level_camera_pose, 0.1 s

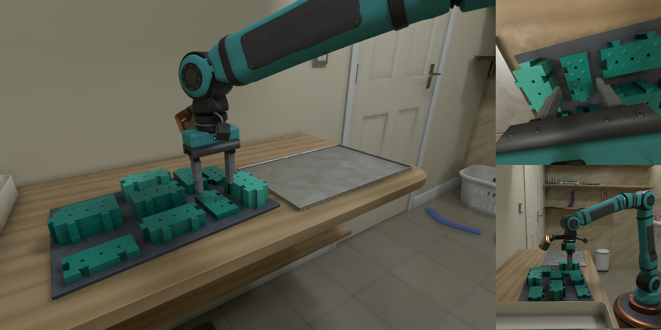R -78 245 533, 0 100 0, -81 0 -58, 65. Camera 316, -1 36 93, 100 2 0
R480561383500600500419500442065

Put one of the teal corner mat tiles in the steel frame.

R480566383
